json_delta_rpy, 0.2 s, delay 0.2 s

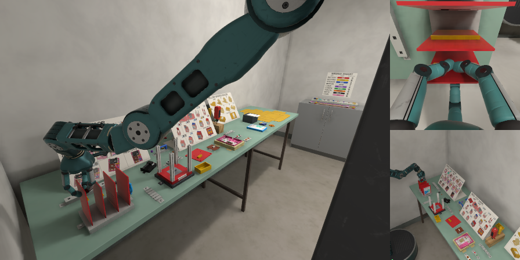R 544 296 138, -1 4 -100, -93 38 3, 1, tips 0 -10 153, 3 2 150, -12 7 154. Base. Camera -96 319 559, 72 -60 -35, -63 -77 1

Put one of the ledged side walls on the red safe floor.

{"arm": {"position": {"x": 0.4, "y": -8.7, "z": 49.8}, "rotation": {"roll": 1.9, "pitch": 0.2, "yaw": -0.1}, "grip": 0.00}}
